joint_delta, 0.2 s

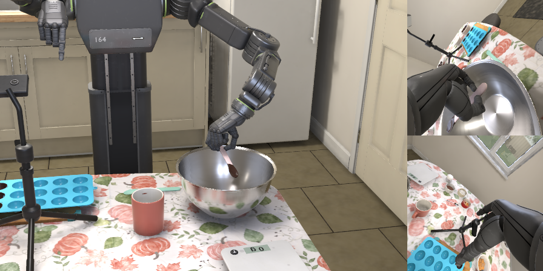R joints 129 44 -113 107 -95 69 -117, 545 -161 424, 0 0 -100, 100 0 0, 61, tips 13 -11 103, 13 89 104, 5 37 63, -8 34 56, -18 32 50. L joints 56 46 -59 74 101 -68 -77, 566 229 140, 14 -2 -99, -1 100 -2, 4, tips 15 -26 91, 15 -47 91, 5 -38 54, -8 -35 49, -18 -34 44. Torso joints 755. Camera 1895 -89 772, -90 18 -39, 19 98 1

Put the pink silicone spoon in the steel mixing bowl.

R500500500499501500499499t500500500i501500500m500499501r500500500l500500500 L480483483463505530461496t500496498i501504497m500500500r500501501l500500500
